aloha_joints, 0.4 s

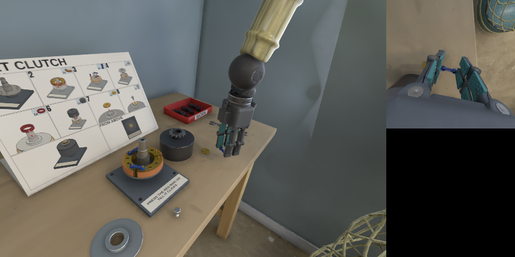R joints 141 16 -7 124 -30 -17 1, 582 -351 55, 0 0 -100, -21 98 0, 36. Torso joints 671. Camera 804 76 375, -20 -84 -50, -98 18 10
[2.467, 0.279, -0.115, 2.166, -0.517, -0.305, 0.022, 0.33, 0.671]

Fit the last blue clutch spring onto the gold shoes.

[2.442, 0.288, -0.007, 1.973, -0.474, -0.498, 0.021, 0.30, 0.669]
